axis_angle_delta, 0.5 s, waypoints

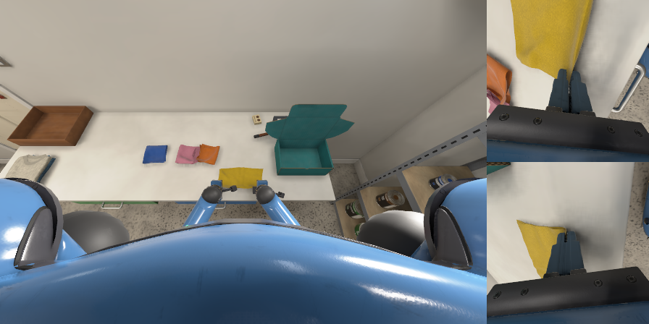R 376 -90 22, 47 0 -89, -89 0 -47, 2. L 376 129 23, 47 -1 -88, -88 2 -47, 7. Base. Head 0 63. Camera 94 0 872, 46 0 -89, 0 -100 0

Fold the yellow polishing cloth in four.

right position: -0.1 0.0 0.1; rotation: 0.01 -1.00 -0.03 0.1; gripper: 2.2
left position: -0.1 0.0 0.0; rotation: -0.06 1.00 -0.01 0.4; gripper: 2.2
base: 0.0 0.0 0.0
